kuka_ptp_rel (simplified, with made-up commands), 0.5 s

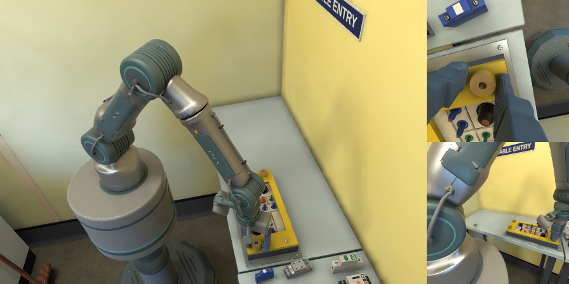R joints 57 36 114 1 30 -98, 299 -413 62, 1 0 -100, -64 77 0, 38. Torso joints 234. Base. Camera 40 -889 973, 27 69 -67, 89 -45 -11

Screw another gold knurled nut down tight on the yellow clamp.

PTP_REL {A1 0.27, A2 0.54, A3 -1.11, A4 -0.65, A5 0.43, A6 -23.92}
GRIP(0.0)
